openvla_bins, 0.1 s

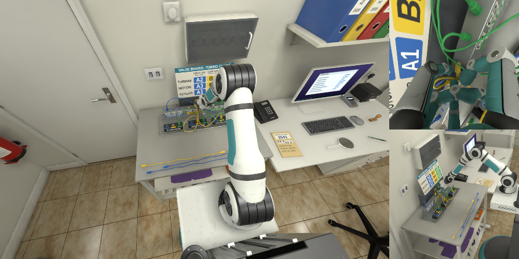R 56 -195 1075, -11 -7 99, -50 87 0, 26, tips 0 -17 146, 26 -8 108, 16 21 108, -12 16 146, 20 7 93. Base. Camera 1732, 0 -59 -81

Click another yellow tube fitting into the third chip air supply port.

128 128 127 127 131 114 43 128 128 128 128 128 128 128 128 128 128 128 128 128 128 128 128 128 128
